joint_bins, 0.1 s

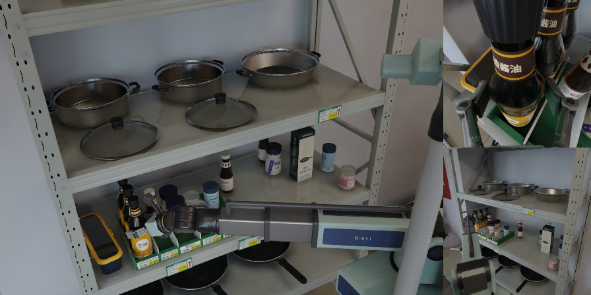R joints -57 90 114 114 -36 -35 42, 591 691 137, 73 50 -46, 56 -83 0, 76. Torso joints 628. Base. Camera -533 889 1075, 78 -36 -51, -44 -89 -5

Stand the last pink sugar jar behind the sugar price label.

127 130 125 125 128 126 127 203 128 128 128 128
